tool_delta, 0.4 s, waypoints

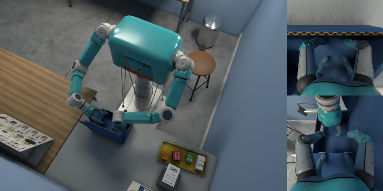R -241 1310 473, 70 65 -30, -70 54 -46, 81, tips 0 -47 123, 46 0 123, 0 48 123, -47 0 123. L -126 1414 442, -1 100 1, 93 0 37, 60, tips 0 37 123, 37 0 123, 0 -37 123, -36 0 123. Base. Camera 1435, 2 90 44, 100 -2 0

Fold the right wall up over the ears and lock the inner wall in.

R499501501500500500502t500500500i500500500m500503500r500500500 L500500512500500500501t500500500i500500500m500500500r499500500 B500500500
